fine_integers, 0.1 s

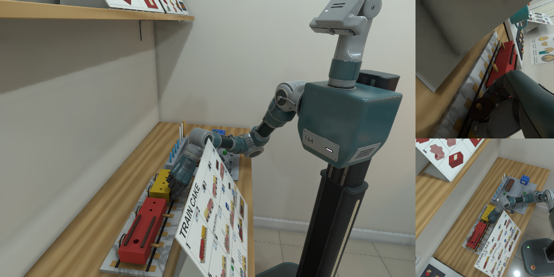R 485 -235 44, 41 -26 -87, 53 85 0, 26, tips 15 18 124, 15 73 125, 7 45 63, -10 43 56, -22 41 51. Base. Camera 707 475 615, -40 -81 -43, -90 43 3
48450,-23548,4422,7330,25450,-1886,2573,1538,1837,12407,1489,7340,12523,667,4478,6286,-986,4270,5610,-2174,4128,5076,0,0,0

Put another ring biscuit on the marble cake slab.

48508,-23558,4392,7323,25434,-1882,1022,1438,2736,12307,1589,6540,12422,667,4481,6278,-997,4293,5604,-2102,4044,5145,0,-3,-2
